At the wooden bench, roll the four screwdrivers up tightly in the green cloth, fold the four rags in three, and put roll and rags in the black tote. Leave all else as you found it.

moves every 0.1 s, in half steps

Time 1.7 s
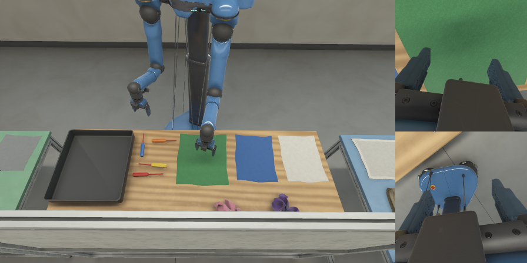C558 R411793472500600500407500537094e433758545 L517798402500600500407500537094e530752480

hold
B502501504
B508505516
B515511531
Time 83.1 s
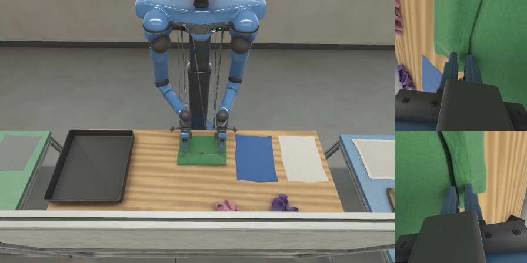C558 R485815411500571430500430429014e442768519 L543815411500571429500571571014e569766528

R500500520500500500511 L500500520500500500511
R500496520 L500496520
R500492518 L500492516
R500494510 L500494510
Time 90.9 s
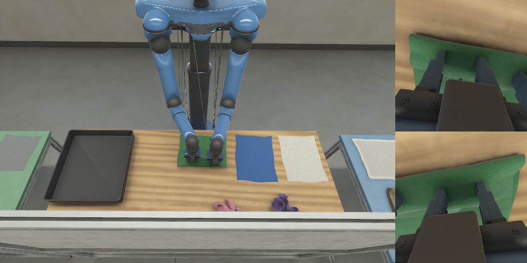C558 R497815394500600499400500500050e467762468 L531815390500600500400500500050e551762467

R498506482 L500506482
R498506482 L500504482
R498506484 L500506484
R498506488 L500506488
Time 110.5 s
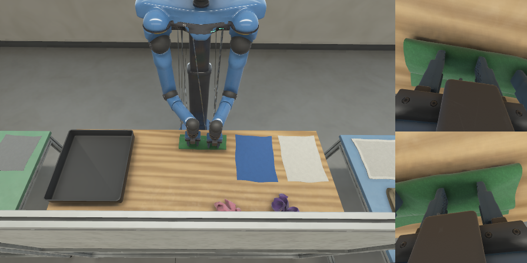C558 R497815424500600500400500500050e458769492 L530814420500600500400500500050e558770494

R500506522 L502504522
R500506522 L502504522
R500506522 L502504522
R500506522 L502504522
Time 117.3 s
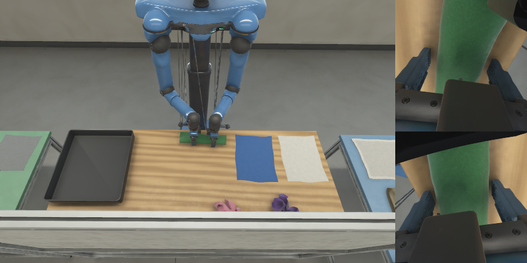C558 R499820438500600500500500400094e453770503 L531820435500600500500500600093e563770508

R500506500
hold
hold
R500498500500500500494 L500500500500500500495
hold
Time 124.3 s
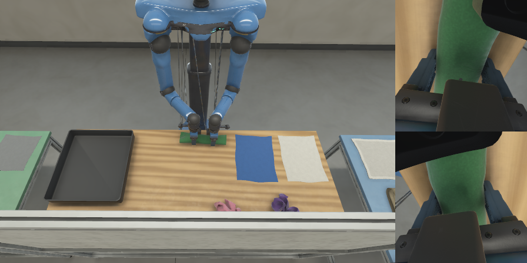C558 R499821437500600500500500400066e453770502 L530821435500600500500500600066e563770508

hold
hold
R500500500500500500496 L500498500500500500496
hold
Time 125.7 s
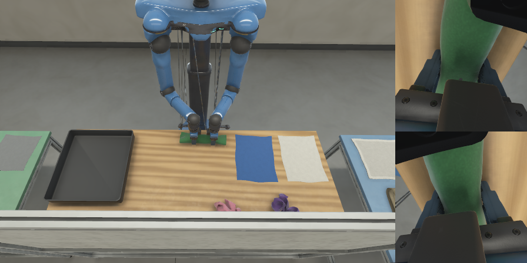C558 R499821436500600500500500400059e453770502 L531821435500600500500500600056e563770508

R500500500498500500497
L500500500500500500497
R500500500500500500497
L500500500500500500497
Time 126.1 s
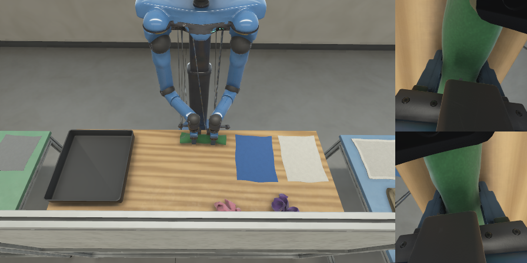C558 R499821436500600500500500400054e453770502 L531821435500600500500500600054e563770508

R500500500500500500497
hold
hold
hold
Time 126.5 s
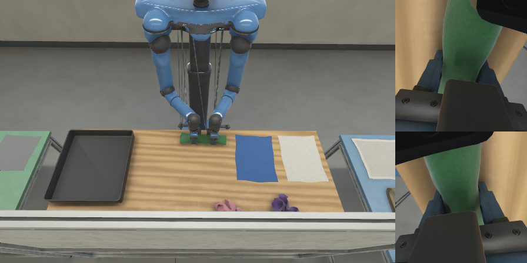C558 R499821436500600500500500400053e453770502 L531821435500600499500501600053e563770508

hold
hold
hold
hold
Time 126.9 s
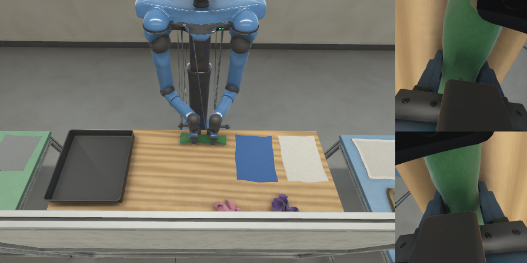C558 R499821436500600500500500400052e453770502 L531821435500600499500501600053e563770508

hold
hold
hold
hold
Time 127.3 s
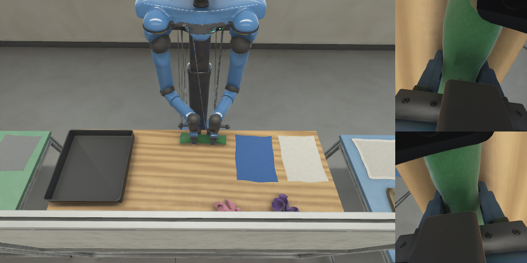C558 R499821436500600500500500400052e453770502 L531821435500600499500501600053e563770508

hold
R500498498500500500497 L500500500502500500497
R500498496 L500500496
R500496492 L500498492
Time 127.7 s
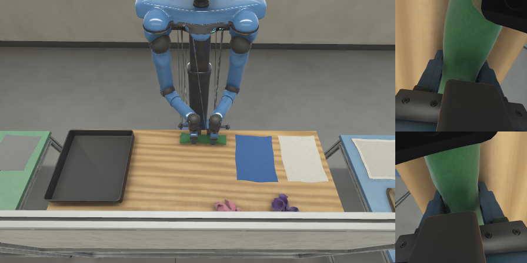C558 R499821436500600500499500400052e453770502 L531820435500600500500500600053e563770508

R500492488 L500494490
R500492488 L500494488500502500497
R502492486500498500497 L500494488502502500497
R502490486 L500492488
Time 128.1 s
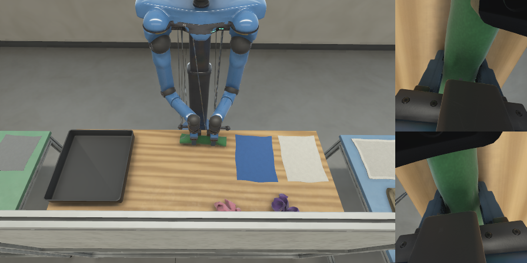C558 R499819433500600500500500400052e455770500 L531819432500600501501499600051e562770505

R500490488 L498492488500500500497
R498494492 L498494492
R500496496 L500494496
L500496498
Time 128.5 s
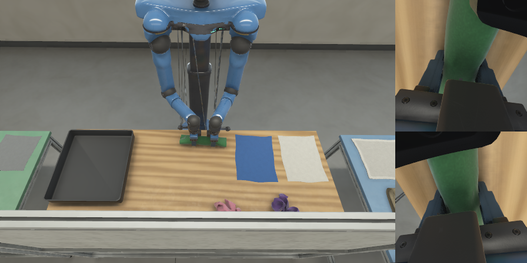C558 R499818432500600500500500400052e456770498 L531818431500600501501499600051e561770503

hold
R500498500
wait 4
B501498500
B501496500
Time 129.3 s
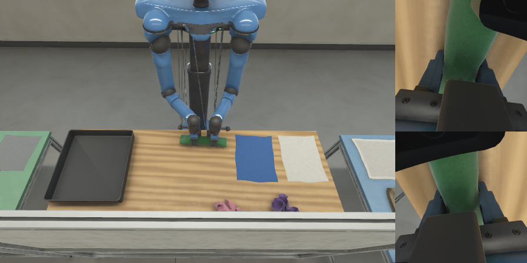C558 R498818431500600500500500400052e455770498 L530818430500600501501499600051e561770503

B502495500
B502494500
B503493500
B503492500
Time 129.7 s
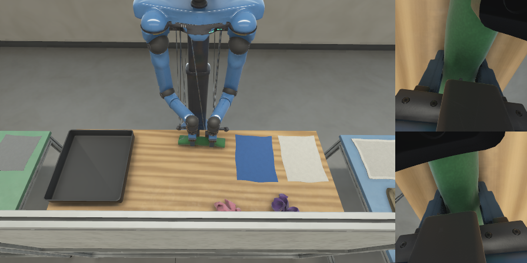C558 R496818430500600500500500400052e453770497 L528818429500600501501499600051e558770502

B503491499
B503491499
B503491500
B503491500
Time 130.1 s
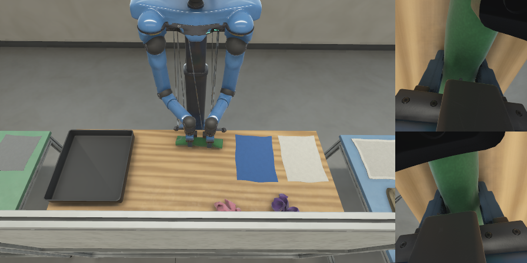C558 R492818429500600500500500400052e449770496 L524818428500600501501499600051e554770501

B503490500
B503490499
B503491499
B503492500
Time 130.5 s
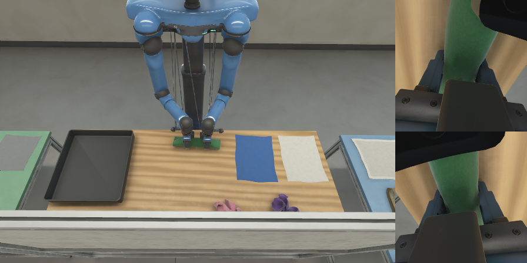C558 R487818428500600500500500400052e444770494 L519818427500600501501499600051e550770499

B503493500
B502494500
B502496500
B501497500
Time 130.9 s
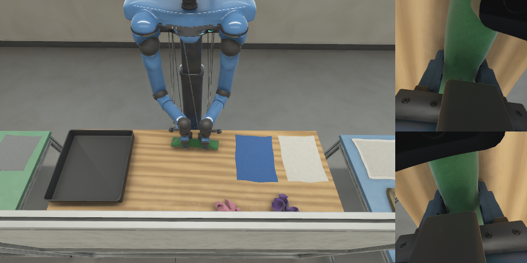C558 R485818427500600500500500400052e442770493 L516818425500600501501499600051e547770498

hold
B500499500
B501499500
B501498500
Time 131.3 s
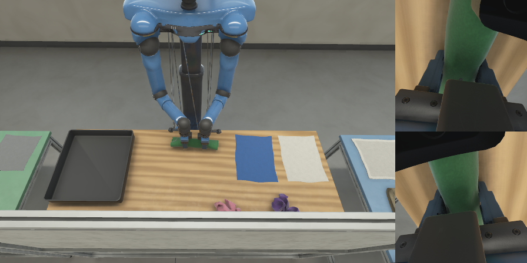C558 R484818427500600500500500400052e441770493 L516818425500600501501499600051e546770498

B501496500
B502495500
B502493500
B503492499
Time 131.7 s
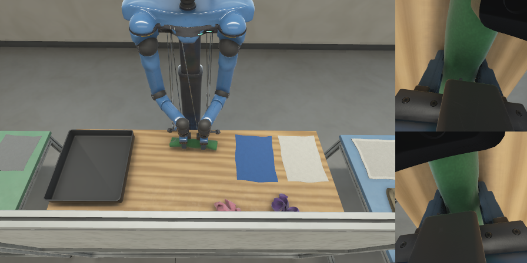C558 R482818426500600500500500400052e439770492 L514818425500600501501499600051e544770497

B503492499
B503492500
B503491500
B503490500
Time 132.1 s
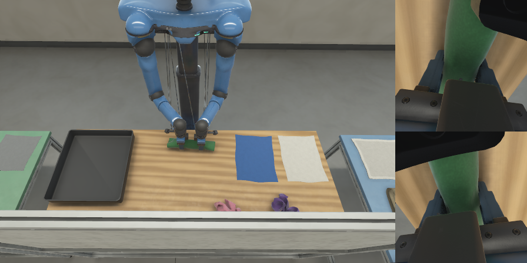C558 R478818424500600500500500400052e435770491 L510818423500600501501499600051e541770496

B503490499
B503491499
B504491500
R500498500500500500497 B503492500
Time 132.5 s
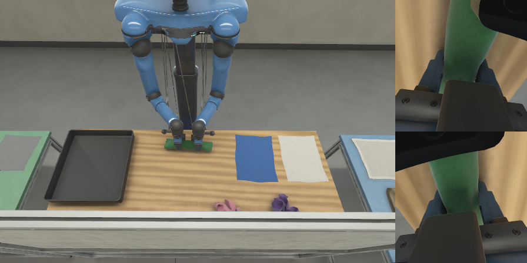C558 R474818423500600500500500400051e431770490 L505818422500600501501499600051e536770494

B503492500
B502494500
B502495500
B501496499
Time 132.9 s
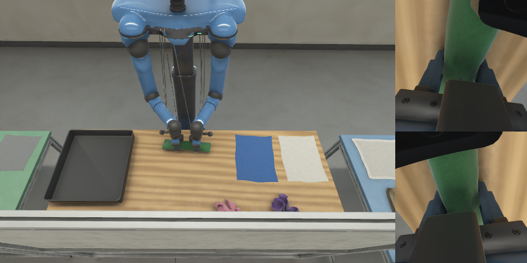C558 R471818422500600500500500400051e428770489 L503818421500600501501499600051e534770493

B501497500
hold
B500499500
B501498499
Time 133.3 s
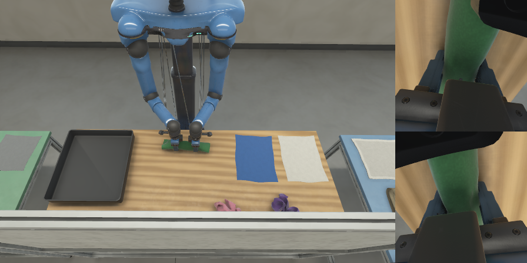C558 R470818422500600500500500400051e427770488 L502818420500600501501499600051e533770493

B501497500
B501496500
B502494500
B503493500
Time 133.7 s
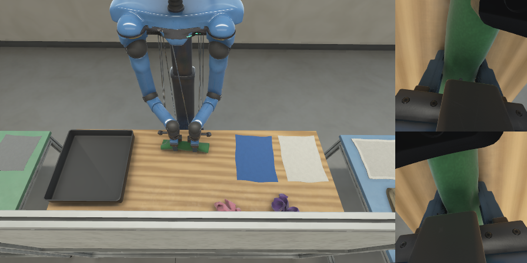C558 R468818421500600500500500400051e425770488 L500818420500600501501499600051e531770492

B503492500
B503492499
B503491499
B503491500
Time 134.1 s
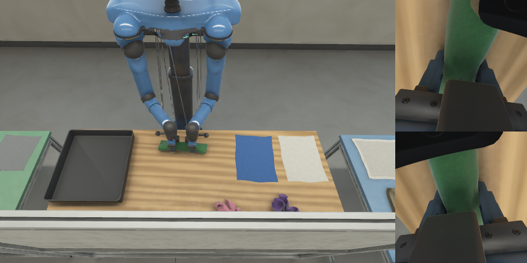C558 R464818420500600500499500400051e422770487 L496818418500600501502499600051e527770491

B503490500
B503490500
B503491500
B503492500
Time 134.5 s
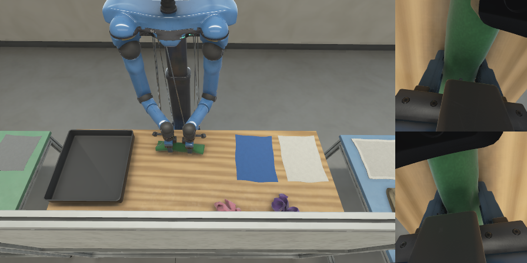C558 R460818418500600500500500400051e418770485 L492818417500600501501499600051e523770490

B503492499
B503492499
B502494500
B502495500
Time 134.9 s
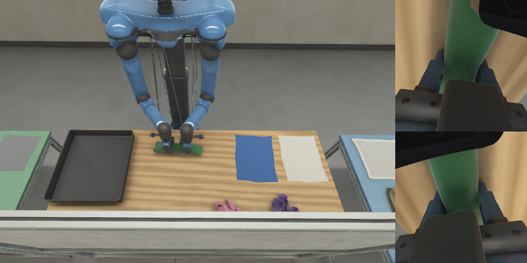C558 R457818417500600500499500400051e414770484 L488818416500600501502499600051e520770488

B501496500
hold
hold
B501499500
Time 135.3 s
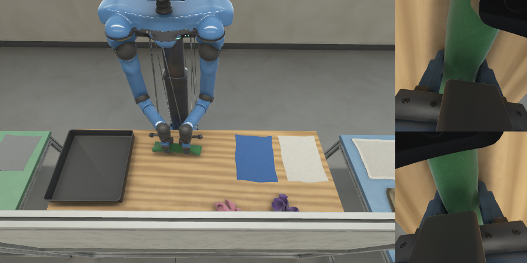C558 R455818417500600500499500400051e413770484 L487818415500600501502499600051e519770488

B502496500
B502494500
R498500498 B503492499
B503491499
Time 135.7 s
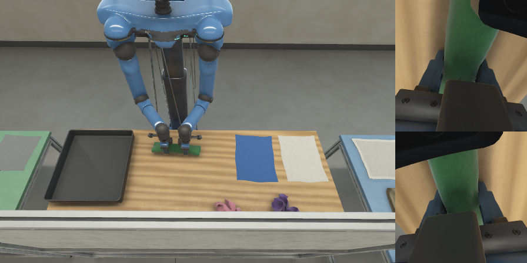C558 R453818416500600500499500400051e411770483 L485818415500600501502499600051e516770487

R500498500500500500497 L498498500500500500497 B503492500
R500498500500500500497 B502494500
B502496500
R502500502
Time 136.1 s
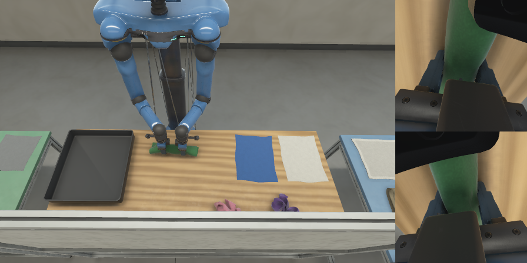C558 R450818415500600500499500400049e408770482 L482818413500600501502499600051e513770486

hold
R500500500500500500497
hold
R500500502500500500497
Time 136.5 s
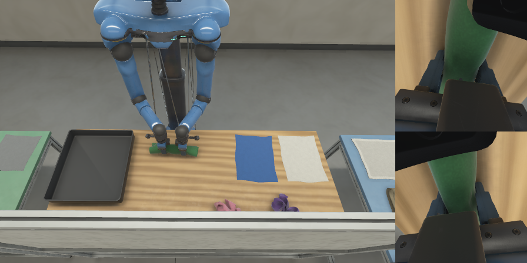C558 R450818415500600500499500400044e408770482 L482818413500600501502499600051e513770486

hold
R500500500500500500497
hold
R500502500500500500497
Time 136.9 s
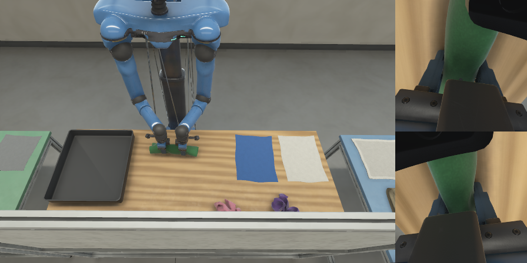C558 R450817415500600500499500400039e408770482 L482818414500600501502499600051e513770486

hold
hold
hold
R500500500 L500500500500500500500
R496498496 L496500496
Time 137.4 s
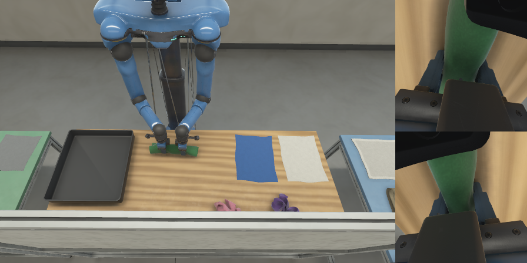C558 R450817415500600500499500400038e408770482 L482818414500600501503499600051e513770486

R488500492 L488498492
R474500482 L474498482500498500500
R458500470 L458498468
R450500460500500500497 L450498458500498500497
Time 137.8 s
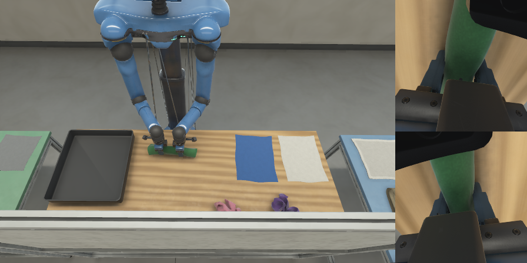C558 R445817411500600500499500400037e408770481 L477818410500600500502500600048e511770481

R452500454 L450498454
R458500450 L458500452
R464498448498498502509 L464498450500498500500
R470500448 L472498448498498500497
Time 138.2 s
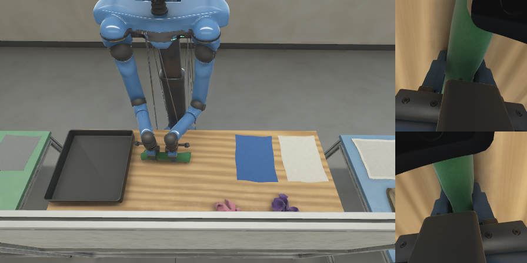C558 R435817400500600500499500400035e409769475 L467817399500600501501499600045e504768469

R482500460 L484500458
R494500482500500500500 L494500480500500500497
hold
L500498502498500500497
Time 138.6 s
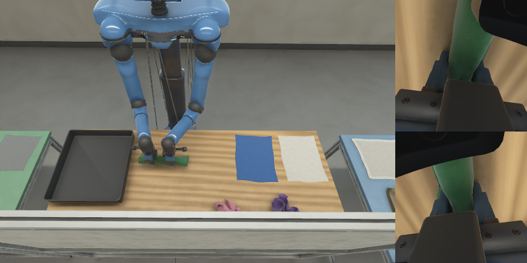C558 R433817395500600500500500400036e410769471 L465817393500600501501499600039e502767464

hold
hold
L500500500500500500497
hold
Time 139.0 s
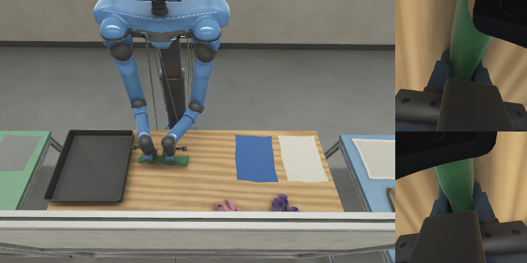C558 R433817395500600500499500400037e410769471 L465817394500600500501500600036e502767464

R500500500500500500508 L500500500500500500520
hold
R500500500500500500517 L500500500502498500526
hold
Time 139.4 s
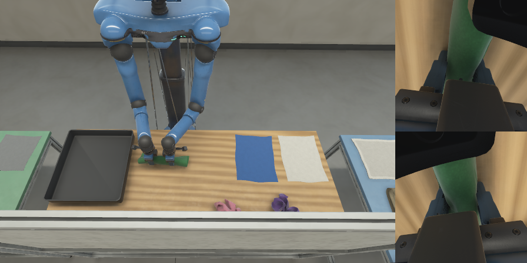C558 R433817395500600500499500400053e410769471 L465817394500600500500500600049e502767464

L500500500500500500500
hold
R500498500500498500509 L500498500500500500506
hold
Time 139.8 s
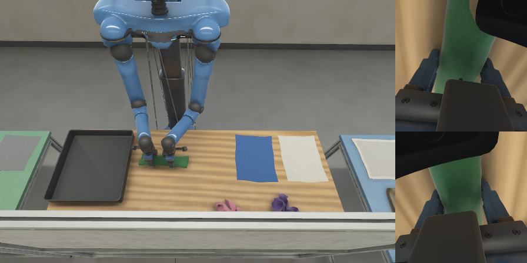C558 R433817395500600500500500400063e410769471 L465817394500600500500500600068e502767464

R500500500500500500511 L500500500500500500508
hold
R500500500500500500510 L500500500500500500508
hold
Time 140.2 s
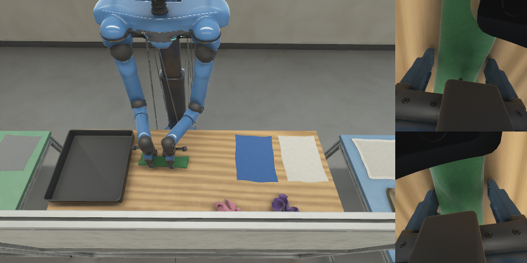C558 R433817395500600500500500400084e410769471 L465817394500600500500500600084e502767464

R500498502 L500498500
R500486502 L500486500
R500474500 L500472500
R500470500 L500466502
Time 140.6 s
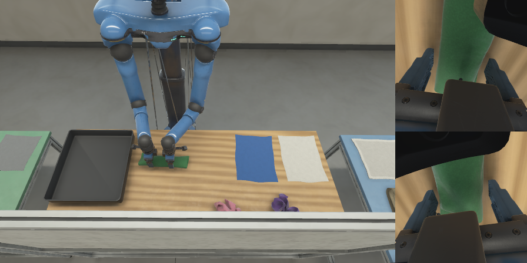C558 R433814395500600500500500400084e410769470 L465814394500600500500500600084e501767463

R500468500 L500466500
R500468500 L500466500
R500468500 L500466500
R500470500 L500466500
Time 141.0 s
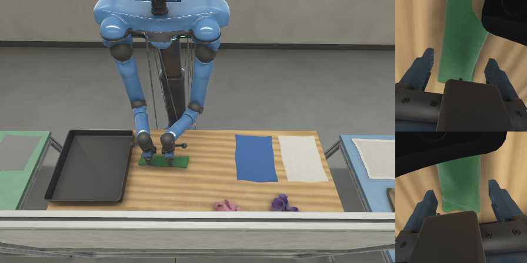C558 R433808395500600500500500400084e410768469 L465807394500600500500500600084e501766462

R500472500 L500468502
R500482500 L500480502
L500492500
R500498500
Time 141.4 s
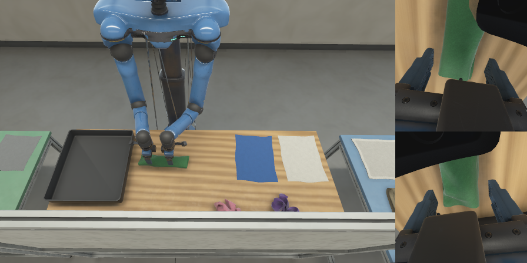C558 R433804395500600500500500400084e411768468 L465802394500600500500500600084e500766461

hold
hold
B500505500
B500514500
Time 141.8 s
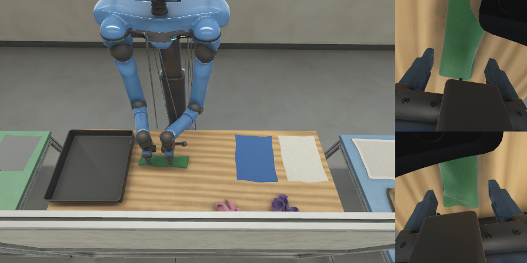C558 R434804395500600500500500400084e411768468 L465802394501600500500500600084e501766461

B500525500
B500535501
B500543501
B499550501
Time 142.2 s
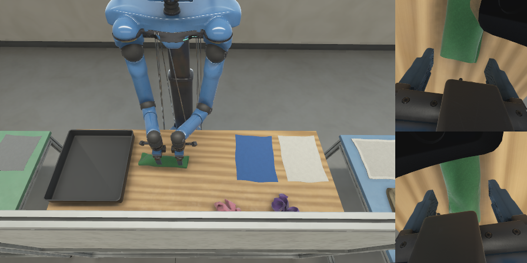C558 R451804395500600500500500400084e426768468 L482802394501600500500500600084e515766461

B499554501
B500556500
B500556500
B500554501
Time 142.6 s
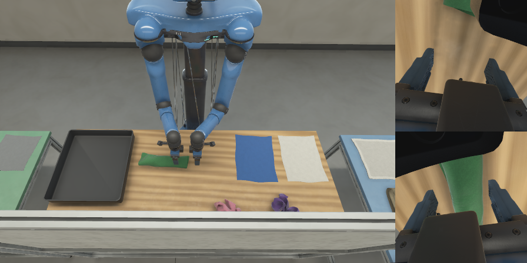C558 R476803395500600500500500400084e450768468 L508802394500600500500500600084e540766461

R500500500 B499550501
B500544501
B500537500
B500528500
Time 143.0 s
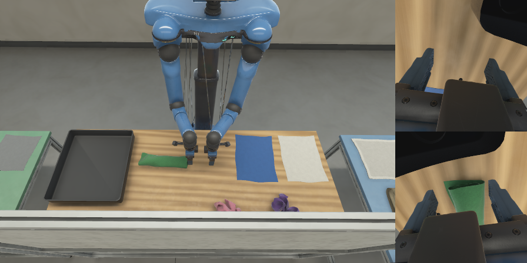C558 R495803395500600500500500400084e470768468 L527802394500600500499500600084e560766462

B500518500
B500507501
hold
hold
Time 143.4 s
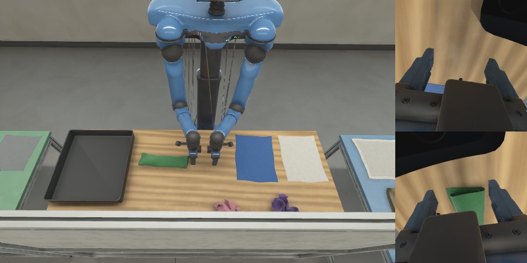C558 R498804395500600500501500400084e475768468 L530802394500600500499500600084e565766462

hold
hold
hold
hold
